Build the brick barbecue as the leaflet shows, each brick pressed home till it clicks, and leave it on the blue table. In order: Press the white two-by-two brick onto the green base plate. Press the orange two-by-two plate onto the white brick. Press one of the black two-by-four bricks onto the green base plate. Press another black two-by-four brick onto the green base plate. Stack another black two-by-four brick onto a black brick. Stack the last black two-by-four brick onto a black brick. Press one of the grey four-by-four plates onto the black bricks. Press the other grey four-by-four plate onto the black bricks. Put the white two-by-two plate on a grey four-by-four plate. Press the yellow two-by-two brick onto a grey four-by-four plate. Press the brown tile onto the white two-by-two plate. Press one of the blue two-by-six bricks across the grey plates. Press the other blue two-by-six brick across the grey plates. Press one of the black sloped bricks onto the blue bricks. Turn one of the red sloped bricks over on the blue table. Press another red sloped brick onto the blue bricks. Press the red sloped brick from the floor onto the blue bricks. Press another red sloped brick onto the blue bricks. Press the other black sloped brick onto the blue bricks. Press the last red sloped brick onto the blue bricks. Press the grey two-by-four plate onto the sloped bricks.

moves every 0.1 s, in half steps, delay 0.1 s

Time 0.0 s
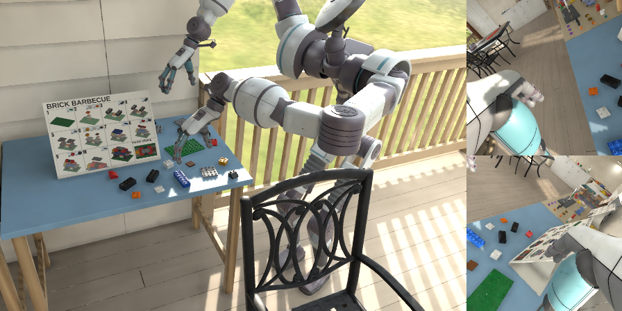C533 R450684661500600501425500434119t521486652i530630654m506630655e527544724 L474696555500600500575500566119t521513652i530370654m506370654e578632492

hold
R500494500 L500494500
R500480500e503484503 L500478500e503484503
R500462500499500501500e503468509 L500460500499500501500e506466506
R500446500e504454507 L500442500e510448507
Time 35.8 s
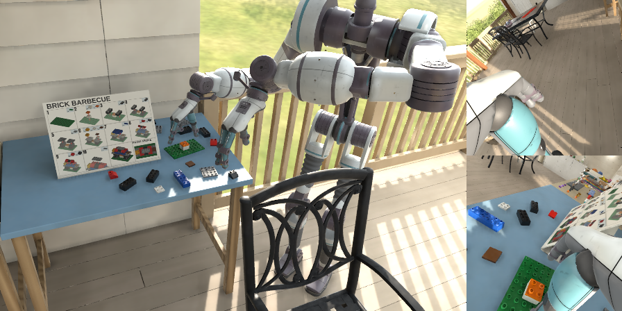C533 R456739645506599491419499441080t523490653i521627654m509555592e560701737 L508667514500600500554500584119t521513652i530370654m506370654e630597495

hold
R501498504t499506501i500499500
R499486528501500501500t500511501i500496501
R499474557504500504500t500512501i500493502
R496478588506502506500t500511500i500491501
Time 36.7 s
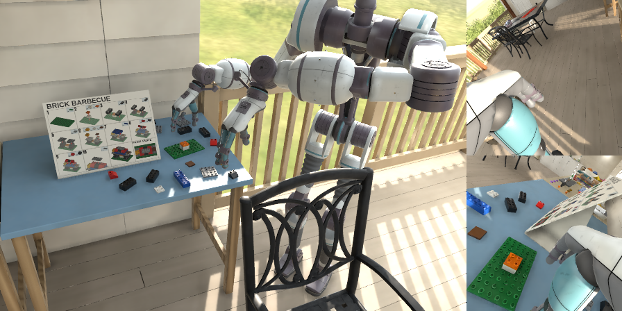C533 R455735667502600496418499442058t522505653i522614655m509555592e568693748 L508667514500600500554500584119t521513652i530370654m506370654e630598495

R496520573506504503500t500514500i500493501m500500497
R498512541t500501500i500499500m500500501
Rt500502500i500497500m500500501
R500500500501500501500t500494500i500500499
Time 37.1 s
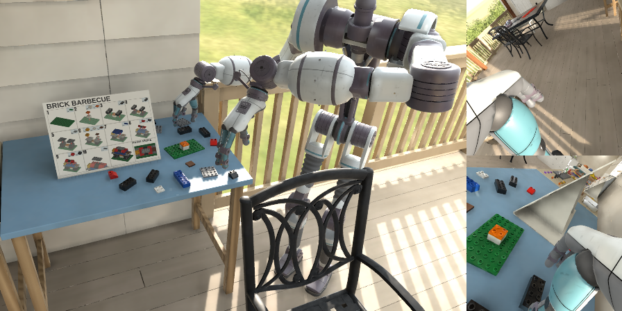C533 R454739682500600499417499444045t522515653i522607655m509555591e574690752 L508667514500600500554500584119t521513652i530370654m506370654e630598494

R500500500
R500502500
R500516500
R500530500
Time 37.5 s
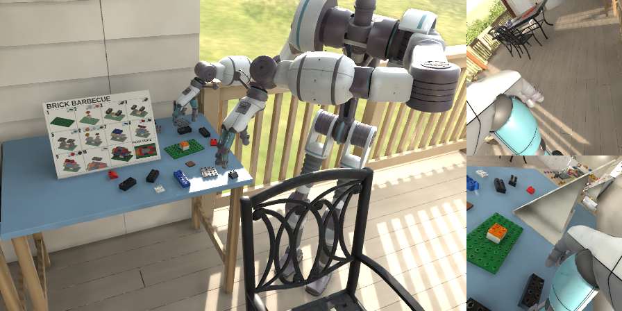C533 R454739682499600500417499444050t522509653i522607655m509555593e575690752 L508667514500600500554500584119t521513652i530370654m506370654e630598494

R500538500
R499538499501502501500
R500534500
R500526500
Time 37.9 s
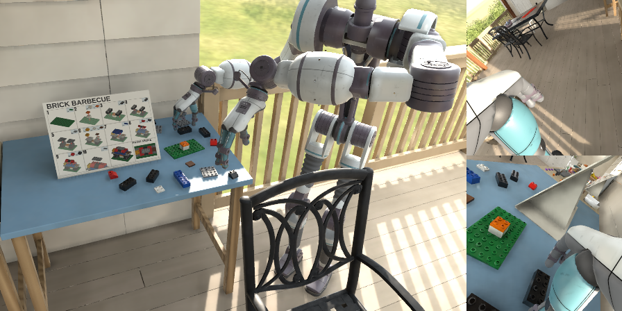C533 R454746682499600500417499445051t522509653i522607655m509555593e576692750 L508667514500600500554500584119t521513652i530370654m506370654e630598495

R500512500
R500504500
hold
hold
Rt500504500i500496500
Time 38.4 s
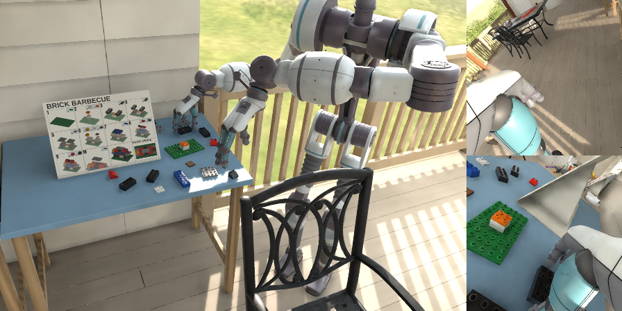C533 R454749682498600500417499445051t522509653i522607655m509555593e576693749 L508667514500600500554500584119t521513652i530370654m506370654e630598495

Rt500507500i500493500
Rt500510500i500490500
Rt500511500i500489500
Rt500502500i500497500
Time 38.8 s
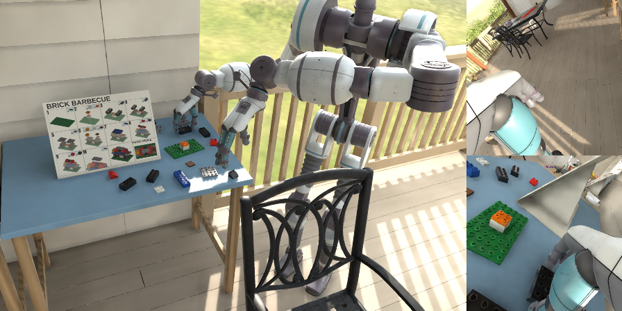C533 R454749682498600500417499445039t522517653i522598655m509555593e576693749 L508667514500600500554500584119t521513652i530370654m506370654e630598495

Rt500510499i501489499m500500497
Rt501520497i503480497m500499496
Rt501524496i503477496m500500496
R500498500t501526495i503474495m500500496
R500494500m500500496
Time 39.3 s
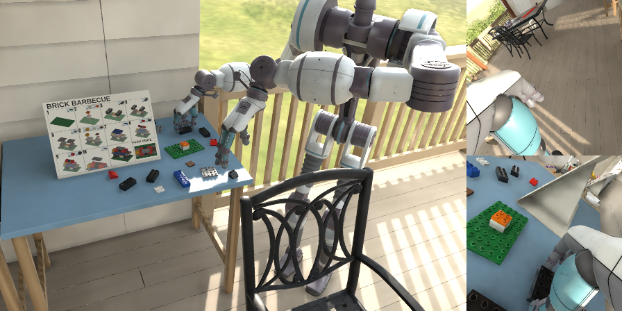C533 R454749682498600500417499445036t522519653i522597655m509554589e576693749 L508667514500600500554500584119t521513652i530370654m506370654e630598495

R500486500m500500496
R500476500m500500496
R500468500
R499466501m500500496
